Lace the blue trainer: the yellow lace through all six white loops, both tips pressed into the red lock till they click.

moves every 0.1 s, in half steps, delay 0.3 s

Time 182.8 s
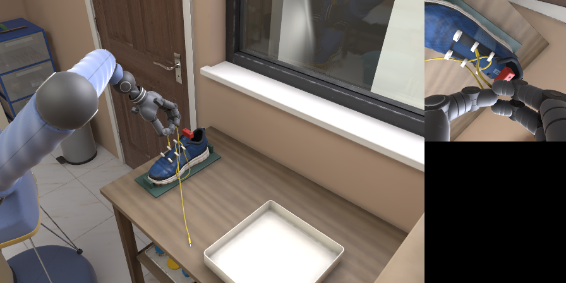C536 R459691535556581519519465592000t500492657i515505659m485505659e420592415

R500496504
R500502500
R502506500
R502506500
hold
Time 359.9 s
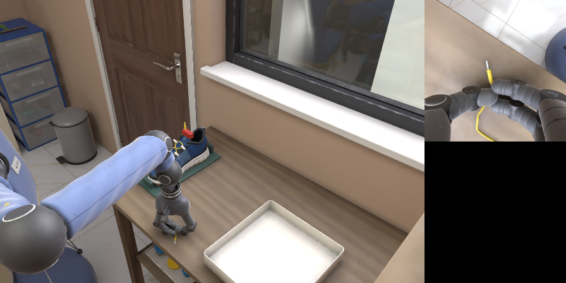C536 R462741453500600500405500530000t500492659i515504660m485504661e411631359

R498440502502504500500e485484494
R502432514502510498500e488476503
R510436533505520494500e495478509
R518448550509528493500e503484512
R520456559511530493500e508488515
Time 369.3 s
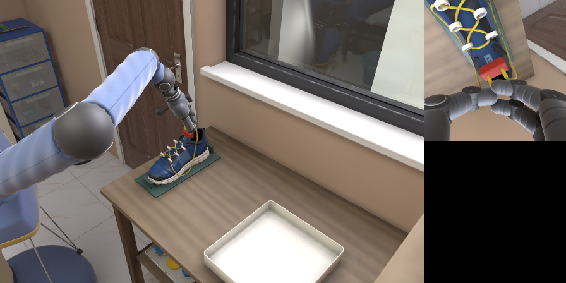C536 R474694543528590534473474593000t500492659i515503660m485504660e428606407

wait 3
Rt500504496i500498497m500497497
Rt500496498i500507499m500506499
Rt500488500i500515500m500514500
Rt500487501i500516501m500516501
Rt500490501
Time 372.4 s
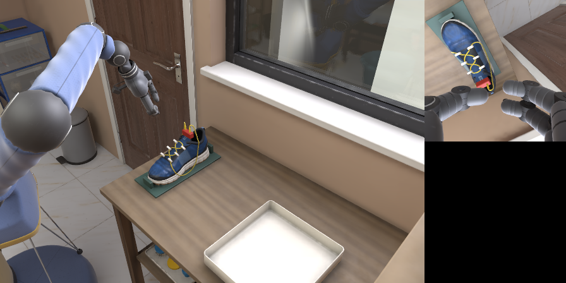C536 R442668535529590534473474593019t500479659i515520660m485520660e411593397

hold
hold
hold
hold
hold
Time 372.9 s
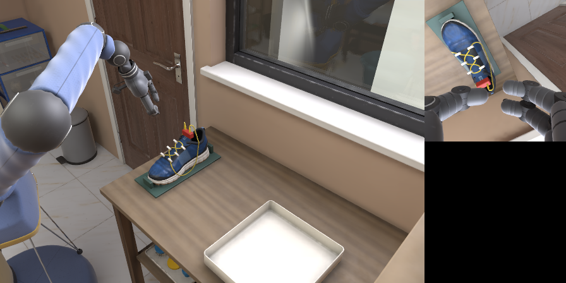C536 R442668535529590534473474593019t500479659i515520660m485520660e411593397

hold
hold
hold
hold
hold
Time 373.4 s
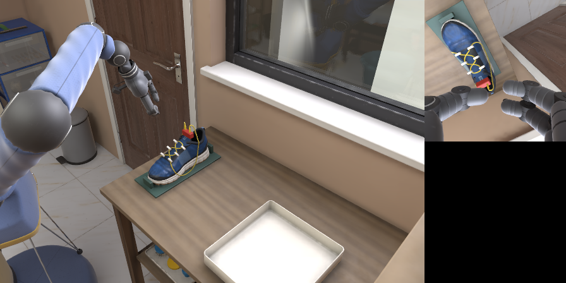C536 R442668535529590534473474593019t500479659i515520660m485520660e411593397

done
